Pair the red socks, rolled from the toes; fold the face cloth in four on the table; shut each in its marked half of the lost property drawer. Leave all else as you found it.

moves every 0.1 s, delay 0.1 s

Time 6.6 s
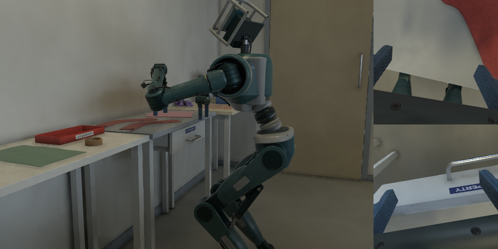C508 R522565745500600499466499406110e584524786 L466550679500600499534501594110e468525611

hold
R500498500 L500498500
R500492500e500492500 L500492500e500492500
R500484500e500483500 L500484500e500483500
R500477500e500479500 L500477500e500478500
R500473500e499478500 L500473500e499476501
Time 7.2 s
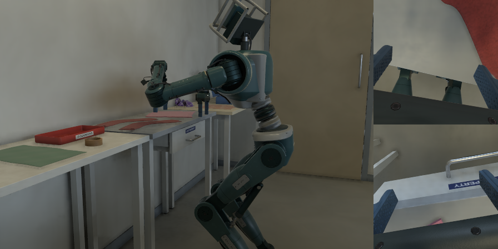C508 R522560745500600500466499406110e584521786 L466545679500600499534501594110e468522611

R500475500e499478500 L500475500e499477501
R500479500e500479500 L500480500e500480500
R500481500e500480500 L500481500e500481500
R500482500e500481500 L500481500e500481500
R500482500e500481500 L500481500e500481500
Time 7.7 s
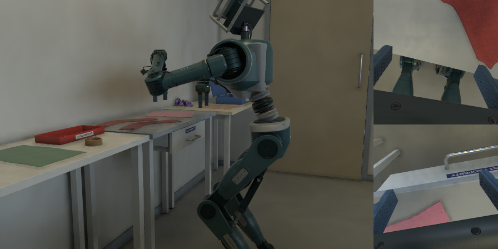C508 R522547745500600499466499406110e584509786 L466532679500600499534501594110e468509611

R500482500e500481500 L500483500e500482499
R500486500e501482500 L500487500e501484499
R500494500e502489499 L500494500e501490498
Le501498499
hold
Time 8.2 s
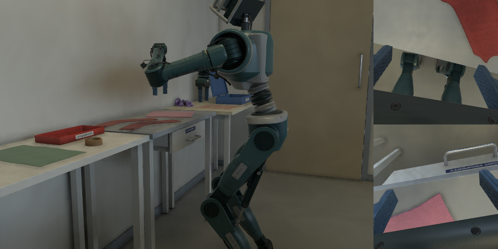C508 R522540745500600499466499406110e584500786 L466525679500600499534501594110e468501611

hold
hold
L500499500
B507496498
B519488494
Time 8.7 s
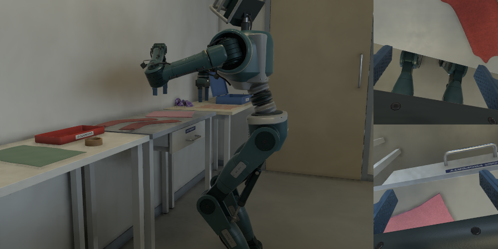C508 R522540745500600500466499406110e584500786 L465525679500600499534501594110e468501611

B532479491
B540474489
B542473488
B538476489
B529482492
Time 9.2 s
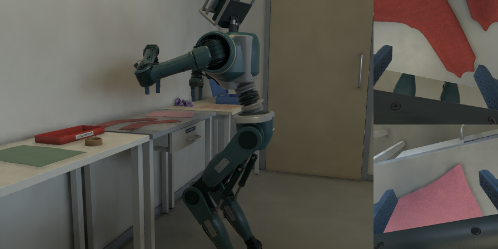C508 R512541765500600499462499407110e576500802 L453525701500600499537501593110e454501630

B515490496
hold
hold
hold
hold
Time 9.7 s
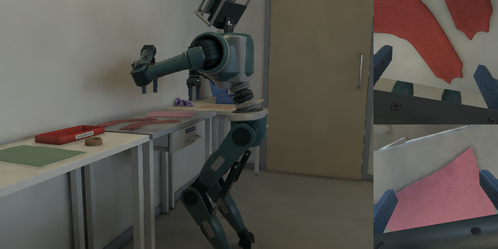C508 R509540771500600499461499408110e573500809 L450525707500600499538501592110e448501640

hold
hold
R494501496500498500460 L495502497500504500460e497494493
R486502490500496500460e479510498 L489505493500509500460e495488486
R475504483500493500460e466508498 L480509487500515500460e493484478
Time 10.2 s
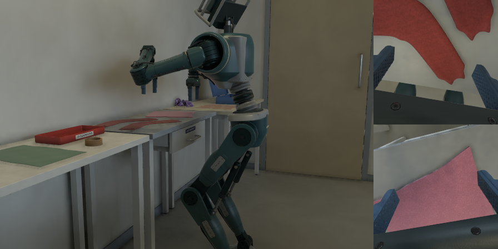C508 R507541770500600499463499407101e572501809 L448526707500600499542501591100e448500639

R467506478500490500460e455504497 L474512482500521500460e494481473
R462506474500488500460e449500495 L470514479500524500460e496484472
R460506472500487500460e449501490 L468514478500525500460e498493476
R459506471500487501460e450500487 L467514478500526500460e501498479
R459506471499488501467e453498484 L467515478500526500468
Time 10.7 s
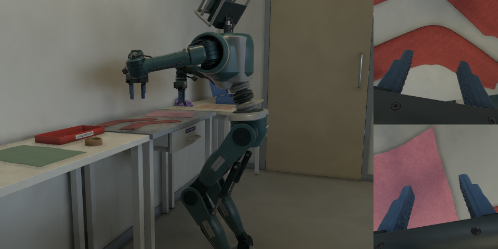C508 R488544756500600500483500401056e547504806 L433533696500600499575500566055e446492626

R459505472499488500500 L467515478500526501500
R459503472500487500500 L467515479500527501500
R459502472500487501500 L467515479500527500500
R459501472500487501500 L468515478500526500500
R459503472500487501500 L468516478500526501500
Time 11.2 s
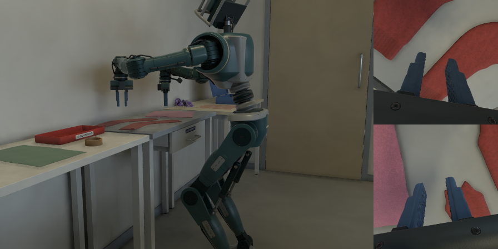C508 R466546740501600500508500400028e522503794 L415541684501600500598499521028e446493618

R460505472499488501500 L469517479500525501500
R464511474499489501500 L471519481500523501500
R468515478500490501500 L475521483500521500500
R477515484500493500500 L482518488500515500500
R485512490499495500500 L489512493500509501500
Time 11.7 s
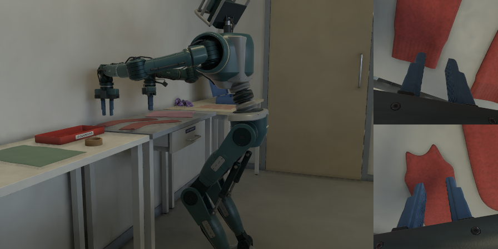C508 R446551726500600501529500404028e505502776 L399552674501600500598499479028e447494616

R493507496 L495506497500505501500
L498502499
R500500500500500501500
hold
R500501500 L500501500
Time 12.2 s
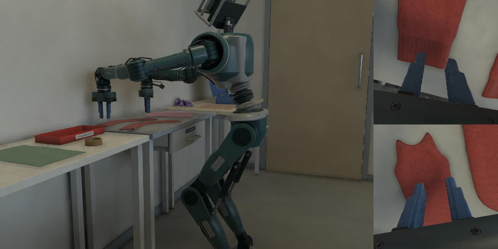C508 R444554725500600500532500405028e503503772 L397554672500600500596500473028e447495617

R500508500 L501507500
R500516501 L502515499500499500500
R500522501500499500500 L502522499
R500523500 L501524499
R500518499 L501518500
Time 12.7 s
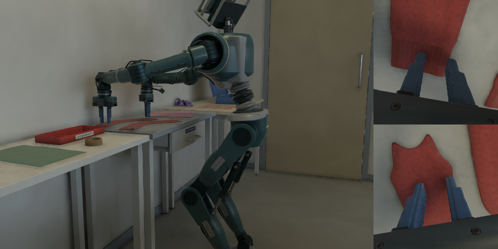C508 R444561725500600500533500405028e503505772 L398561672500600500596500474028e448498617

R500511500 L500511500
hold
hold
hold
R501504500500500499472 L500506500500499499472
R501504499 L500505500
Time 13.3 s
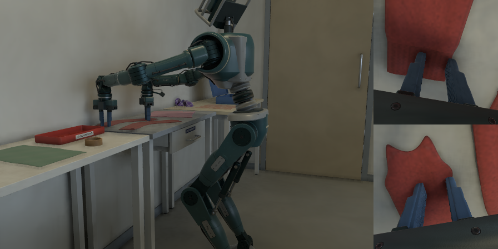C508 R444565725499600500533501406028e504507771 L398564672499600500596501474028e448500618

hold
hold
hold
L501505499
hold
